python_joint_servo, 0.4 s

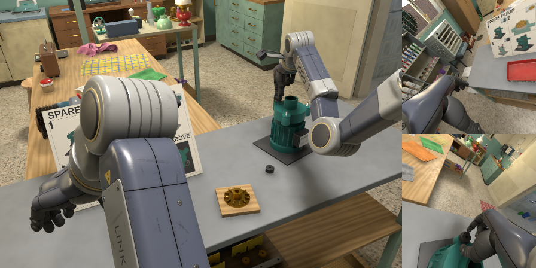R joints 21 42 29 79 -26 -80 9, 483 -572 188, 1 2 -100, 47 -88 -1, 18, tips 15 24 124, 15 70 126, 7 44 70, -10 40 62, -21 39 57. L joints 50 66 -56 107 47 -99 35, 513 240 329, 0 0 -100, -100 -3 0, 96, tips 15 12 123, 21 -106 124, 4 -106 125, -13 -107 122, -28 -104 102. Torso joints 662. Base. Camera 224 432 667, 42 -73 -53, -88 -47 -4
right.servo_j([0.368, 0.737, 0.503, 1.381, -0.450, -1.391, 0.156])
right.gripper.move(0.018)
right.move_thumb(0.015, 0.024, 0.124)
right.move_index(0.015, 0.070, 0.126)
right.move_middle(0.007, 0.044, 0.070)
right.move_ring(-0.010, 0.040, 0.062)
right.move_little(-0.021, 0.039, 0.057)
left.servo_j([0.868, 1.148, -0.970, 1.870, 0.813, -1.730, 0.606])
left.gripper.move(0.096)
left.move_thumb(0.015, 0.012, 0.123)
left.move_index(0.021, -0.106, 0.124)
left.move_middle(0.004, -0.106, 0.125)
left.move_ring(-0.013, -0.107, 0.122)
left.move_little(-0.028, -0.104, 0.102)
torso.move(0.662)
base.move(0.000, 0.000, 0.000)

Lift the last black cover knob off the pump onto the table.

right.servo_j([0.296, 0.944, 0.503, 1.001, -1.011, -1.608, 1.148])
right.gripper.move(0.017)
right.move_thumb(0.016, 0.024, 0.124)
right.move_index(0.015, 0.068, 0.126)
right.move_middle(0.006, 0.043, 0.074)
right.move_ring(-0.010, 0.040, 0.066)
right.move_little(-0.021, 0.039, 0.059)
left.servo_j([0.869, 1.148, -0.969, 1.871, 0.813, -1.730, 0.606])
